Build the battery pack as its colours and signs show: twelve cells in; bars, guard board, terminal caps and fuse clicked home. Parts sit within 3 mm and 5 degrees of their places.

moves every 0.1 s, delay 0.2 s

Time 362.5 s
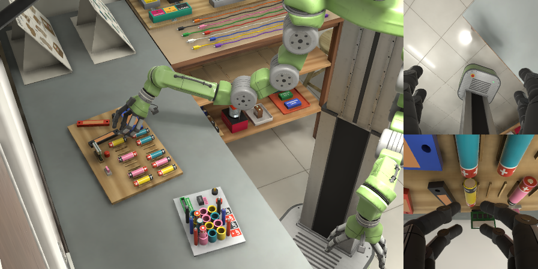C545 R422839600439571465550500413025t518479647i518521647m482521646r482479647e537805612 L605817453500600500407500536126t518574647i518426647m482426647r482574647e640780517

R502515500500499500500
R501514500
R501511501
R501506500
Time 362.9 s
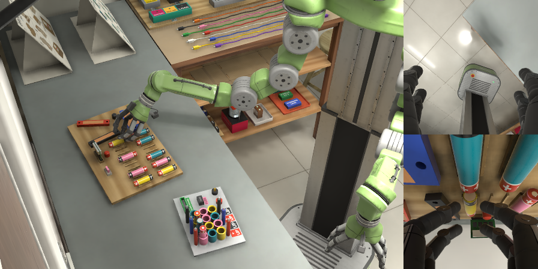C545 R422845600439571464551500414025t518479647i518521647m482521646r482479647e537805612 L605817453500600500407500536126t518574647i518426647m482426647r482574647e640780517

R502502500t500506500i500495500m500495500r500505500
R502500500m500490500r500510500
R502500500t500506500i500494500m500495500r500505500
Rt500506500i500494500m500495500r500505500
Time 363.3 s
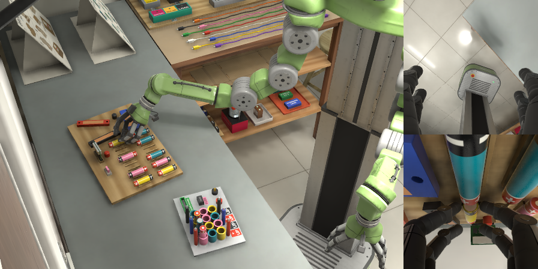C545 R422847600439571464551500414019t518483647i518518647m482517647r482483647e537806612 L605817453500600500407500536126t518574647i518426647m482426647r482574647e640780517

Rt500506497i500491496m500494497r500506497
Rt500516492i500477489m500480490r500520490
Rt500523487i500466481m500471483r500529483
Rt500519491i500472487m500481490r500519490
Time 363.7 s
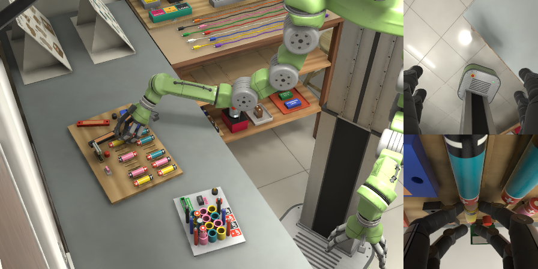C545 R422847600439571464551500414015t518485647i518516646m482507644r482493644e537806612 L605817453500600500407500536126t518574647i518426647m482426647r482574647e640780517

Rt500522489i500468483m500479488r500521488
Rt500523488i500466481m500477486r500523486
hold
R501497501
R501492500
R505484495503498502500t500520490i500469484m500481489r500520489
R512478486508495503500t500514494i500478490m500489495r500511495
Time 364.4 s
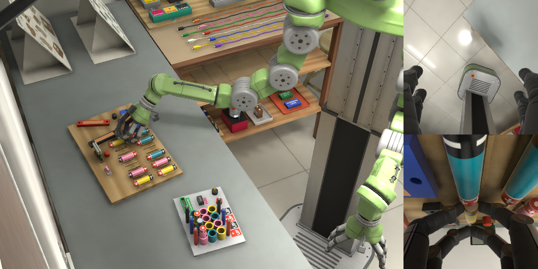C545 R422847600439571464551499414013t518486646i518516646m482505642r482495642e537806612 L605817453500600500407500536126t518574647i518426647m482426647r482574647e640780517

R522477474514491505500t500510497i500484494m500494498r500506498
R531479462520486507500t500513495i500480492m500491496r500510496
R537482454525482508500t500516493i500477489m500487493r500513493
R539483451527481508500t500518492i500475488m500485492r500516492
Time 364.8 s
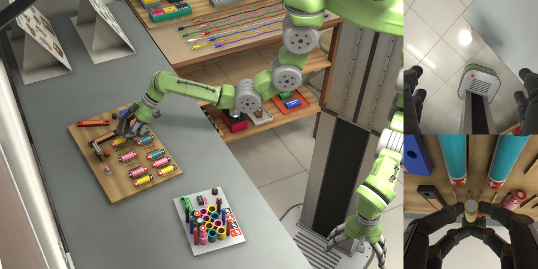C545 R428839592439572469558515420014t518485647i518516646m482506643r482494643e545808607 L605817453500600500407500536126t518574647i518426647m482426647r482574647e640780517

R540484450527481507500t500519490i500473486m500483490r500517490
R540485449527480505500t500520490i500471485m500481489r500519489
R540487449527480504500t500521489i500470484r500520488
R540487450527480504500m500480489
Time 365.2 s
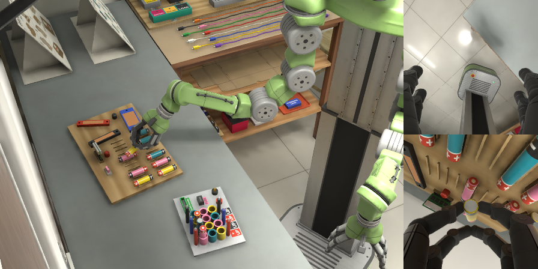C545 R445832572437575481572548450014t518486646i518516646m482505643r482495643e556810600 L605817452500600500407500536126t518574647i518426647m482426647r482574647e640779517

R540488450528480503500i500469484
R540488449528480502500m500480488
R541489448528480500500
R540489449527481499500
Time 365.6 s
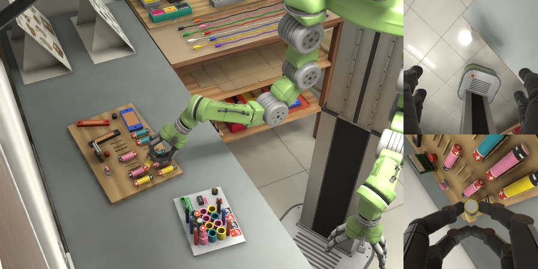C545 R461827552436577494577563495013t518486646i518516646m482505643r482495643e560810593 L605817453500600500407500536126t518574647i518426647m482426647r482574647e640779517

R540489449527481499500
R539489450527481498500
R538490452526482497500
R536492455524484496500
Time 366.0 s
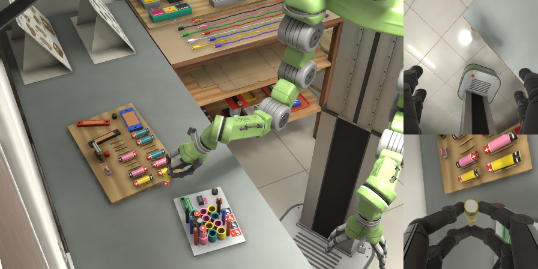C545 R478823531436577508572556540013t518486646i518516646m482505643r482495643e560805581 L605817452500600500407500536126t518574647i518426647m482426647r482574647e640780517

R535493456523484495500
R535493457523484495500
R534493458522485495500t500518491i500472486m500483490r500517490
R533494460521486494500t500512495i500481492m500492496r500508496
